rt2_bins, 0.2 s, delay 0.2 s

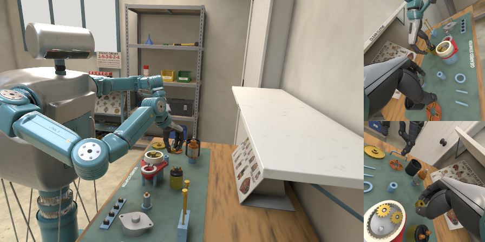R 538 40 936, 1 0 -100, 65 76 1, 17, tips 15 30 124, 24 62 126, 6 62 125. L 454 207 972, 0 1 -100, -71 71 1, 39, tips 15 -9 124, 15 -84 126, 6 -44 74. Base. Camera 689 -817 1327, -13 95 -30, 99 15 4

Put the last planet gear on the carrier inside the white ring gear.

0 105 119 124 128 128 128 249 128 128 128 128 128 128 128 128 128 128 128 128 128 128 128 151 128 128 128 128 128 128 128 128 128 128 128 128
